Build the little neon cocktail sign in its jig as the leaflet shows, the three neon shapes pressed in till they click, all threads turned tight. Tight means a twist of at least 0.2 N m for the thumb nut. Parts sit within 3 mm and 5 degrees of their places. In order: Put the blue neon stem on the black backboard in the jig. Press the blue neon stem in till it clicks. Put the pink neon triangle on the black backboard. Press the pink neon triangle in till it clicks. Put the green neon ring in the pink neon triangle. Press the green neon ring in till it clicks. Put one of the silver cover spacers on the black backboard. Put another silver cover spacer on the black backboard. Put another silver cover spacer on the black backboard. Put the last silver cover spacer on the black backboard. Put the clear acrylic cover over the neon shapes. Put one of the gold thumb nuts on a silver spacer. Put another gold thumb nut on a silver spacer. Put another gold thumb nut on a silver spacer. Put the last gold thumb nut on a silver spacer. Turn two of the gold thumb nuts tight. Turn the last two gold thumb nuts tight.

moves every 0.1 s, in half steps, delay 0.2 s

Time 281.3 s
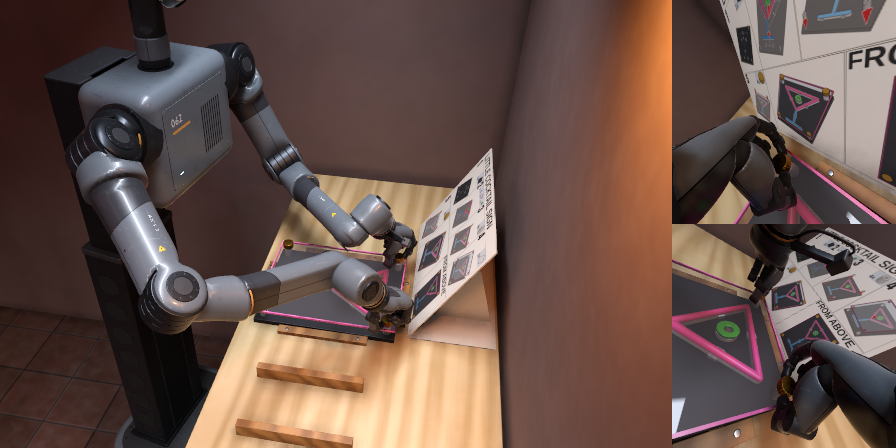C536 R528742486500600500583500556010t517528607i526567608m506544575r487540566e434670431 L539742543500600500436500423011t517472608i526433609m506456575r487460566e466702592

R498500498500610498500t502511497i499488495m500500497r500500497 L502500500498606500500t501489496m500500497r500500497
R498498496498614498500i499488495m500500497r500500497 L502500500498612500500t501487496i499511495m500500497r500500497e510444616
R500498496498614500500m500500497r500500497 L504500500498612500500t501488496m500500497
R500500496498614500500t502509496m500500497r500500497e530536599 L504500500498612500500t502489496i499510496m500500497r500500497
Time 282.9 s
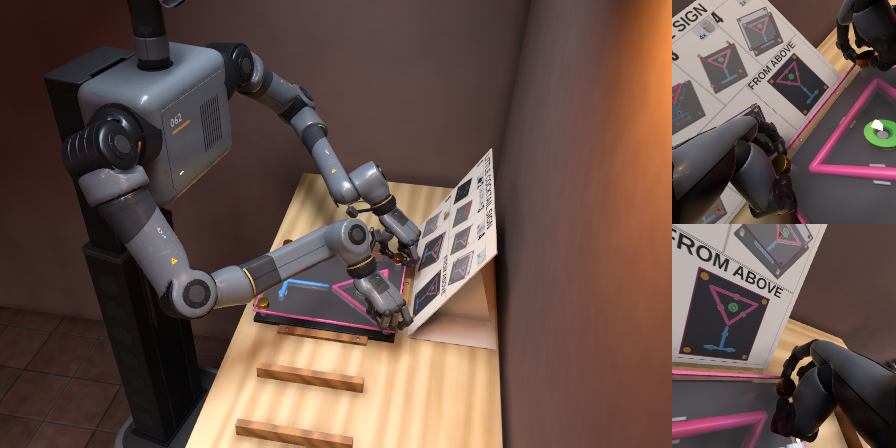C536 R528743486500600499583500445014t517525607i526568608m506544568r487540560e429693454 L540742543499600500405499531015t516476607i526434608m506456568r487459559e470686627

R502500500502386500500m500500501r500500501 L496500500502384500500t501499500m500500504r500501504
R502502500502390500500t501503501i500497501m500500507r500500507 L498498500504388500500t501497501i500503501m500500507r500501507e499544384
R502502498502400502500t500504501i499496501 L498498498504398500500t501495500
R502502494502408502500 L498498496504408500500i499504501m500500503
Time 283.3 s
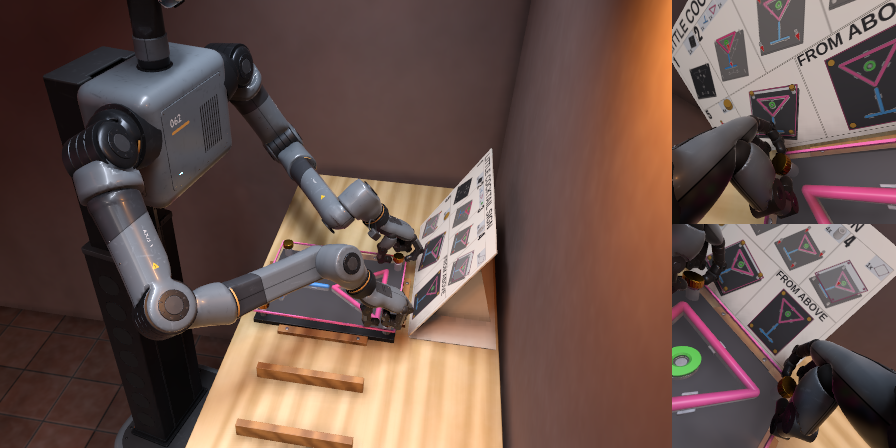C536 R528743487500600499599500515015t517525607i526569608m506544568r487540560e426685440 L540742543499600499409499459017t517477607i526431608m506456570r487460562e465698611

R502502496504438500500t500502500i500501500 L498500498502436500500t500496500i500499500
R500502496502474500500t500497500i500499500 L498500498502470500500i500499500
R496502498500518502500t500503498i499494498m500500499r500500499 L498500500502516500500t500501500i500501500
R496502500500556502500t501508497i499489496m500500497r500500497 L500500502500556500500t500498498i499507498m500500499r500499499e501492566
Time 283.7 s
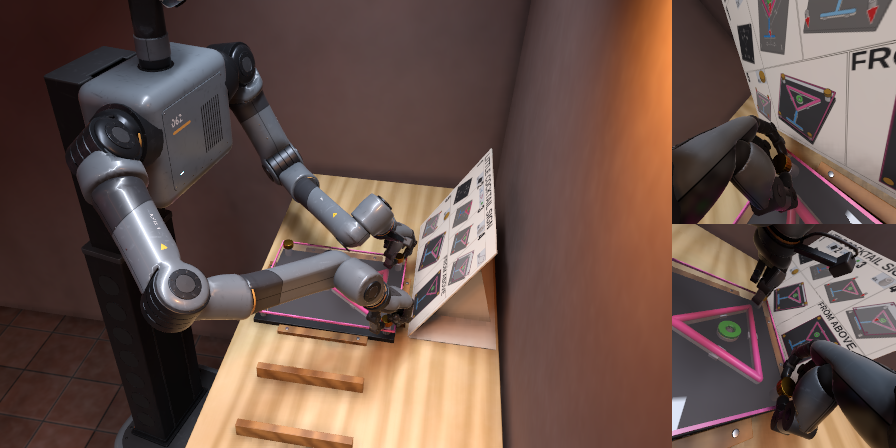C536 R529742486500600500576500564010t518528607i526567609m506544574r487540567e435669431 L540742543500600499444499417011t517472608i526434609m506456575r487460567e466702591

R496502502500578500500t501512495i499487494 L500500504500578500500t501493497i499511496m500500497r500500497
R498500500500596500500m500500497r500500497 L502500502498594500500t501488495i499513494
R498500498500608498500t502511496i499488495m500500497r500500497 L504500498498606500500m500500497r500500497e502460614
R500498496498614498500t503510497m500500497r500500497 L502500498498612500500t502487496i499512495m500500497r500500497
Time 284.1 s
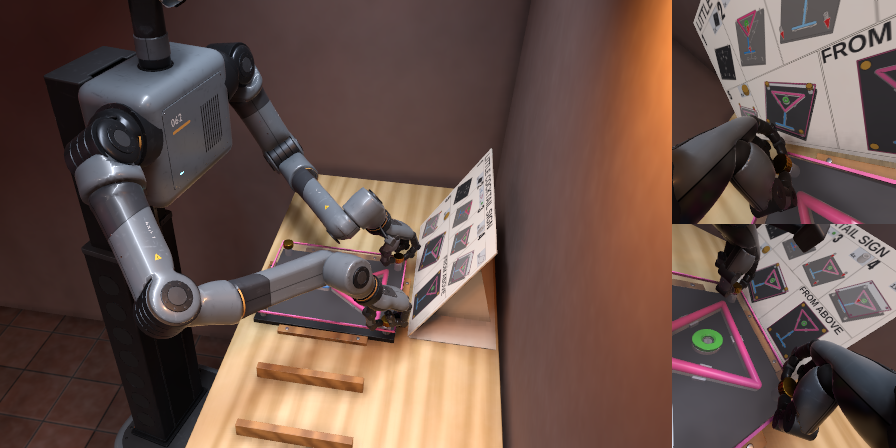C536 R528743487499600500596501528007t516530606i526564608m506544572r487540564e430677433 L540742543500600501415500448009t517472607i525436608m506456573r487460565e466700601

R500498496498614500500m500500497r500500497e513554592 L504500500498612500500i499511496m500500497r500500497
R500500496498614500500m500500497r500500497 L504500498496612500500t503489496m500500497r500500497
R500500496498612500500t502509496i499489495m500500497e542522603 L504502496496610502500t502490496i499510496m500500497r500500497e549406572
R498498498498606500500t502508496m500500497r500501498 L504502496498604502500t502491496i499508496m500500497
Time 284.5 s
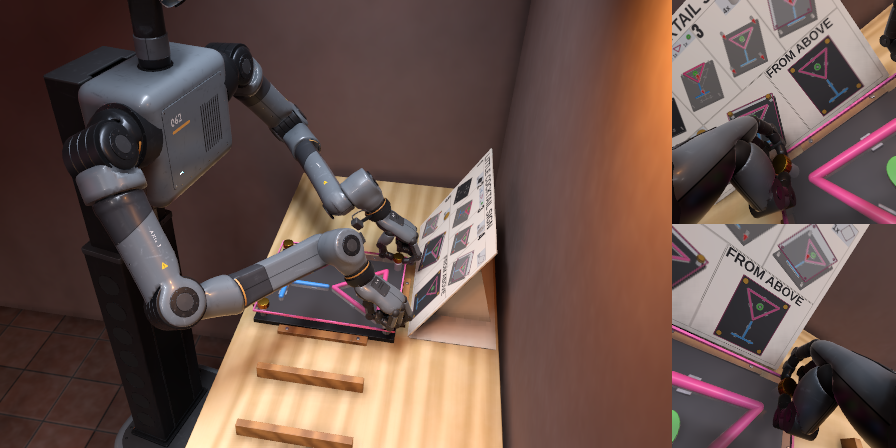C536 R528743487499600501586501449007t517531607i526564608m506544568r487540560e428692450 L540742543500600501404500527009t517472607i525437608m506456569r487460561e468690623

R498498498498598500500t502507497i499491496 L504502496498596502500t502492497i500507497m500500497r500499498
R498498498498570500500t501503499i500496499m500500499 L504500498498570500500t501496499i500503499m500500499r500499500
R498498498498532500500t500501500i500500499m500500502r500499501 L504500498498532500500t499500500i500500501m500500502r500500501
R498498498498484500500t500499500i500501500m500500502 L502500498500484502500t499501500i500499500
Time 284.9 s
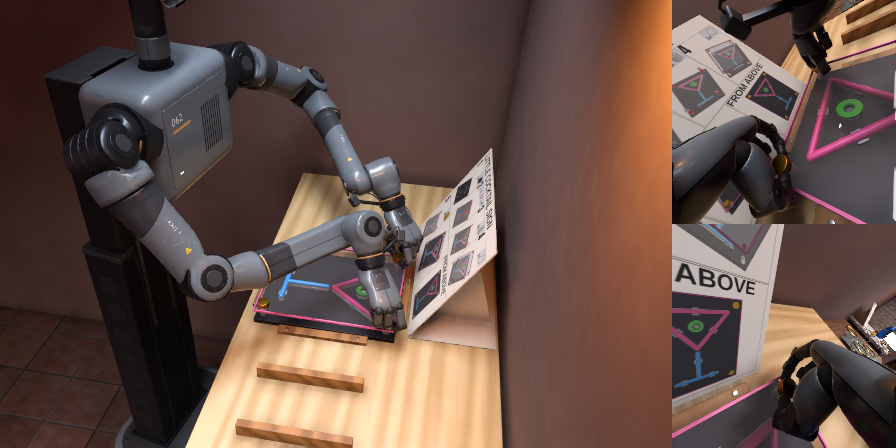C536 R528743487500600501528501404007t517530607i526564608m506544565r487541558e437694471 L541742542500600501447499585009t517472607i525437608m506456566r487459558e480669634

R498500498500440500500t500499500i500501500e470508437 L500502498500440502500t499502500i500499500
R498500496500412500500t499498501i500502500 L500502498500412500500t499502500i500498500
R498500494502396500500t499497500i500503500 L500500498500396498500t500504500i500497500
R500502496502388500500t499497499i500503499e454482392 L500500500502386498500t500504500i500496500
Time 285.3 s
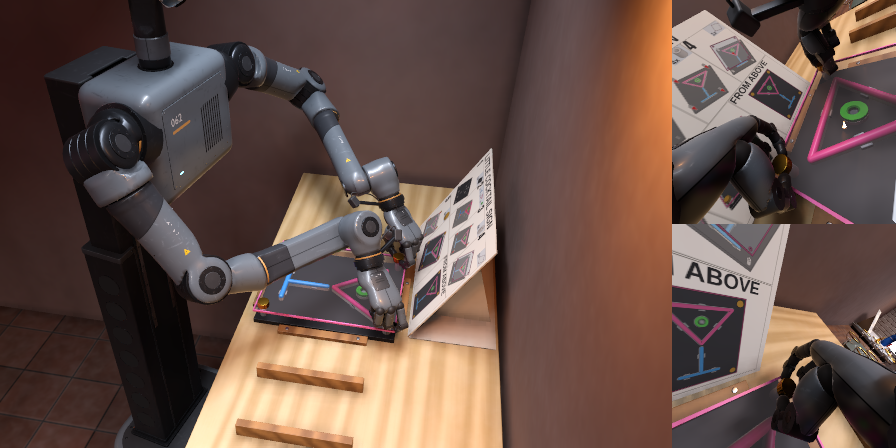C536 R528743487500600499555499416011t517528608i526567609m506544567r487540559e434695465 L541742542499600500425499566012t516474607i526436608m506456568r487460560e476675633

R500502500502386500500t500497499 L500500502502384498500t501504500i501496500
R502502500502386500500 L498500500502384498500t501500500i500497501m500500501r500500501e476574401
R502500500502386500500 L498500500502384500500m500500503r500500503
R502500500502388500500t501503501i500497501m500500508r500500508e519420421 L498498500502388500500t501497501i500503501m500500507r500500507
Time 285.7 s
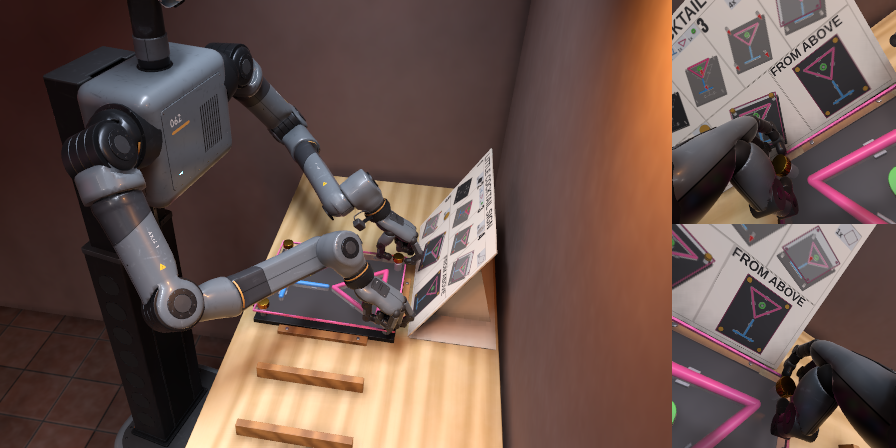C536 R528743486499600499599500483015t517524607i526569608m506544567r487540559e426689444 L540742543500600499401499489018t517478607i526431608m506456568r487460560e467694617

R502502500504398500500t501504501 L496498498504400500500t501495500i500504500
R502502496504410500500i500496501 L498500496504410500500i499505500
R500502496502436500500i500501501 L498500496502434500500i500501500m500500501
R500502498502470500500t499501500 L498500498502468500500t500498500i500499500
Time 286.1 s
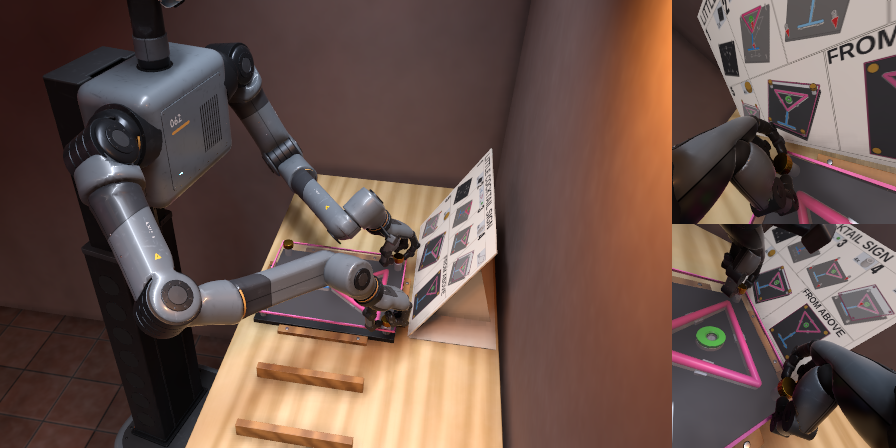C536 R528742486500600499588500548011t518527607i526567608m506544574r487540566e431676433 L539742543500600499428499430013t517475608i526434609m506456575r487460566e466701600

R496502498502512502500t499497500i500499500 L498500500502510500500e505496516
R496502500500552502500t500502499i500494498m500500499r500500498 L500500502500552500500t499500500i500501500
R496502502500576500500t501508497i499489496m500500497r500500497 L500500502500576500500t500497499i499506498m500500498r500500499
R498502500500594498500t502512496i499487495r500500497 L502500502498592500500t501492497i499511496m500500497r500500497
